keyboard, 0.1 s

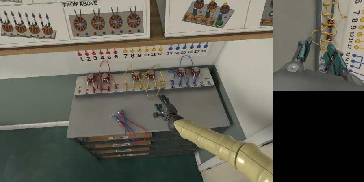R 120 861 481, -23 51 83, 21 -80 56, 50. Base. Camera 965, -2 84 54, 100 3 0

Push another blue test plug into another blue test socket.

> a8 f1 s1 k1 q4 l4
